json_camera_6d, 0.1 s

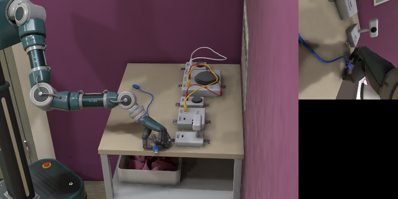R 29 194 1889, 3 100 -1, 100 -3 -7, 17, tips 16 24 106, 17 69 107, 6 44 74, -10 40 66, -22 39 60. Base. Camera 1981, -6 -84 -54
{"arm": {"position": [0.029, 0.194, 1.889], "rotation": [0.068, 0.005, 0.998, 0.997, -0.035, -0.068], "gripper": 0.017, "thumb": [0.016, 0.024, 0.106], "index": [0.017, 0.069, 0.107], "middle": [0.006, 0.044, 0.074], "ring": [-0.010, 0.040, 0.066], "little": [-0.022, 0.039, 0.060]}, "base": [0.000, 0.000, 0.000]}

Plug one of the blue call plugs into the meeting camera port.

{"arm": {"position": [0.028, 0.195, 1.890], "rotation": [0.065, 0.004, 0.998, 0.997, -0.031, -0.065], "gripper": 0.015, "thumb": [0.017, 0.026, 0.106], "index": [0.017, 0.068, 0.108], "middle": [0.006, 0.044, 0.075], "ring": [-0.010, 0.040, 0.067], "little": [-0.021, 0.039, 0.060]}, "base": [0.000, 0.000, 0.000]}
